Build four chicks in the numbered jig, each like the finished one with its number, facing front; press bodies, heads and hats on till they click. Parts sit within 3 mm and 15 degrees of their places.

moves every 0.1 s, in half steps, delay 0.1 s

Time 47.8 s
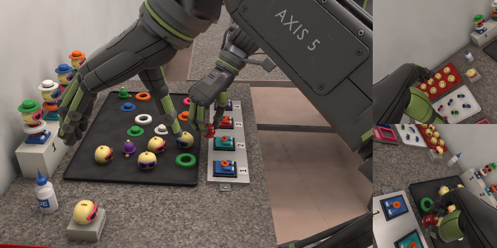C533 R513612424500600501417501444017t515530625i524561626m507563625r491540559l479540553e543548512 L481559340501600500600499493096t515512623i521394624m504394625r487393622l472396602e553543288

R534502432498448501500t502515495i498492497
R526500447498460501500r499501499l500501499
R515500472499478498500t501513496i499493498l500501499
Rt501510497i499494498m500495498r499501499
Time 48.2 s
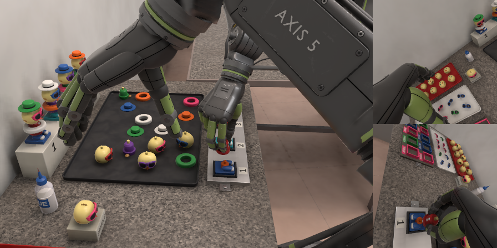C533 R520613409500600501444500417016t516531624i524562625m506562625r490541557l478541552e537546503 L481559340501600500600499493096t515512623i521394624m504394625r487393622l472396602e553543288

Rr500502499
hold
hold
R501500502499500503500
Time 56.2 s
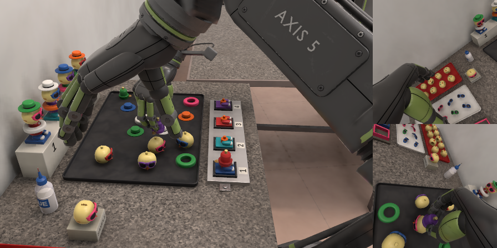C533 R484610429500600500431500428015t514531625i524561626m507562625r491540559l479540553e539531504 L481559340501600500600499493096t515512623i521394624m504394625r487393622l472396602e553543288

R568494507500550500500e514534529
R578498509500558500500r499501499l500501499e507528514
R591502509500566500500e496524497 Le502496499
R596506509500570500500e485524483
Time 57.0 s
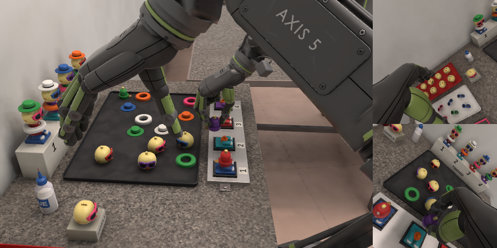C533 R518612432500600499400500506015t514531625i524561626m507562625r490543556l478542551e538542505 L481559340501600500600499493096t515512623i521394624m504394625r487393622l472396602e553542288

hold
hold
R503498501
R503500501500500500500
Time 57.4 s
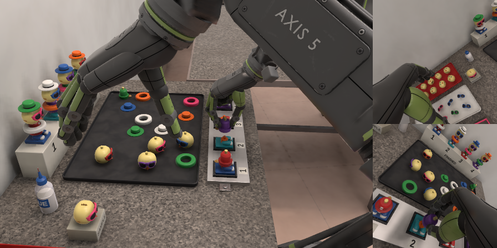C533 R523613433500600500402500519015t514531625i524561626m507562625r490543556l478542551e536545501 L481559340501600500600499493096t515512623i521394624m504394625r487393622l472396602e553542288

R504508503497500504500
R506516504494500505500
R505518502
R504516503
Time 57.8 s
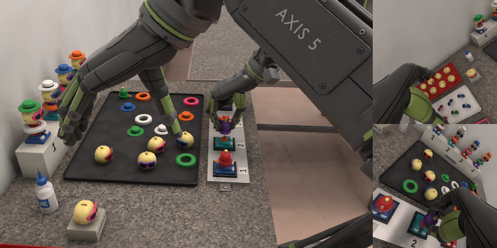C533 R523615433498600498402498519015t514531625i524561626m507562625r490543556l478542551e536547502 L481559340501600500600499493096t515512623i521394624m504394625r487393622l472396602e553542288

R503514501
R503512501
R503508501
hold
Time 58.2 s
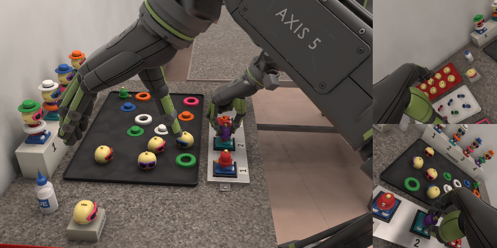C533 R523618433498600497402498519015t514531625i524561626m507562625r490543556l478542551e537549502 L481559340501600500600499493096t515512623i521394624m504394625r487393622l472396602e553542288

hold
hold
R501504502
R501510502501502502500
R503514501
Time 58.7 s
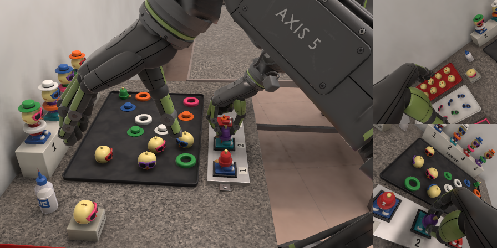C533 R523619433498600497402498519015t514531625i524561626m507562625r490543556l478542551e537550502 L481559340501600500600499493096t515512623i521394624m504394625r487393622l472396602e553542288

R503518501
R503516501499500498500t505516495i499491497m499494498
R504514503t503516495
R504506503
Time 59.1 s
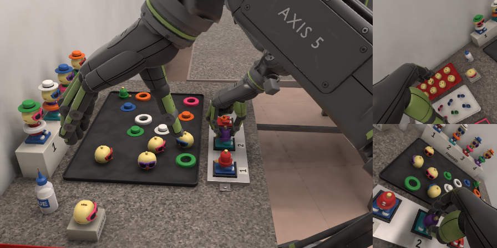C533 R523620433496600497402497519015t513530624i524561626m506561624r490543556l478542551e536551501 L481559340501600500600499493096t515512623i521394624m504394625r487393622l472396602e553542288

R504498503e498492496
R501494502
R503490501
hold
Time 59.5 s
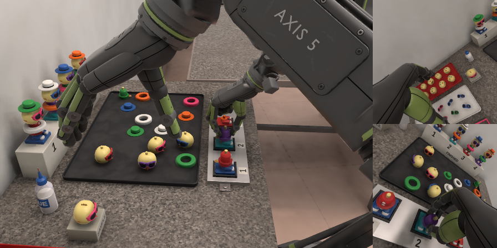C533 R523619433497600497402498519015t514531624i525561626m506561625r490543556l478542551e536550501 L481559340501600500600499493096t515512623i521394624m504394625r487393622l472396602e553542288

hold
hold
hold
R501502502
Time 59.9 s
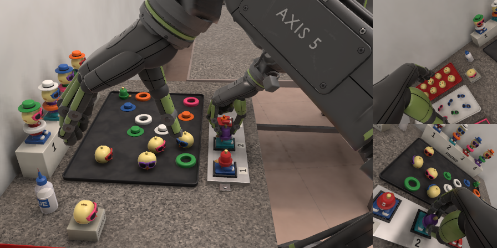C533 R523619433497600497402498519015t514531624i525561626m506561625r490543556l478542551e536549501 L481559340501600500600499493096t515512623i521394624m504394625r487393622l472396602e553542288

R499504503t502512497i498493498m500495498
R501504502t501504499i499498499m500498499
Rt500499500i500501500m500501500
Rt500497500i500503500m500503500
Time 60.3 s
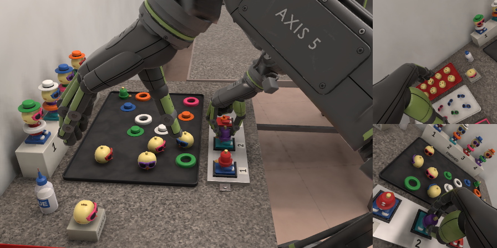C533 R523620433497600497402498519016t514530624i524561626m506562625r490543556l478542551e536550501 L481559340501600500600499493096t515512623i521394624m504394625r487393622l472396602e553542288

Rt500495500i500505500m500505500
R501496502t501492500i500511499m500509500r500498504l500499504
R501490502t501495500i500508500m500507501r500499504l500499503
R500468504i499504500r500498507l501498506
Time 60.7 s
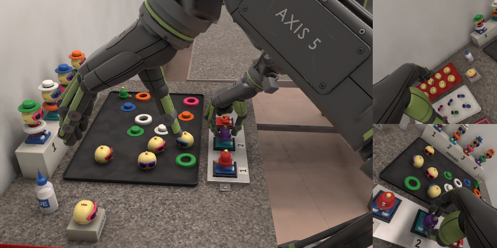C533 R523619433497600497402498519030t514524624i525569625m506569625r490542558l478541552e536550501 L481559340501600500600499493096t515512623i521394624m504394625r487393622l472396602e553542288

R494450510t501500500l500499503
R472450529500504500500r500500504
R449462550500508500500r500500502l500500502e531460549 Le499500503
R435476563500508500500r500500502e538468550
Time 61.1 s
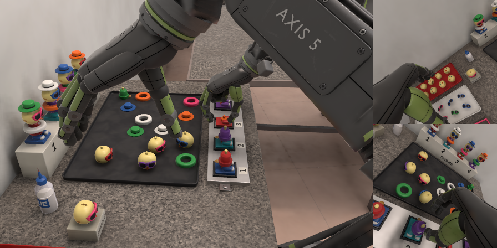C533 R519610437497600497402498521033t515522624i524571626m506571626r490541564l478540556e538545505 L481559340501600500600499493096t515512623i521394624m504394625r487393622l472396602e553542288

R430486566502508499500e537482549
R430492566502510499500r500500502l500500502e532490538
R430494566500510500500e529492532
R431496565500508500500e527496527
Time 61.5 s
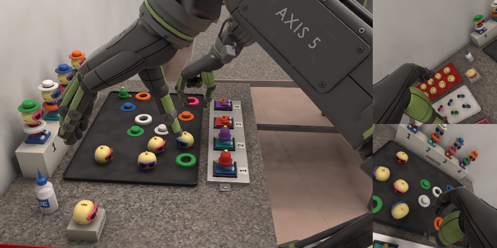C533 R503608451498600498404499528033t515522624i524571626m506571626r490541566l478540559e546540516 L481559340501600500600499493096t515512623i521394624m504394625r487393622l472396602e553542288

R432500566500508500500l501500501e521498521
R432502566500510500500e513500514
R430500566500510500500e504500505
R430506566502508499500e501506502
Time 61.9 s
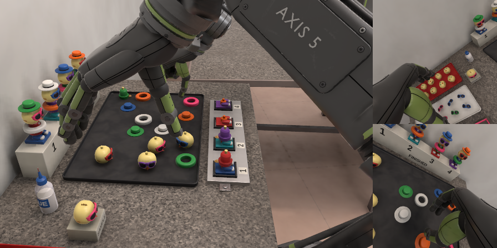C533 R488608465499600498406500534033t515522624i524571626m506571626r490541566l479539560e551539520 L481558340501600500600499493096t515512623i521394624m504394625r487393622l472396602e553542288

R430508566503508501500e496504495
R431508565501510502500
R432508562500510500500
R431508563500508500500
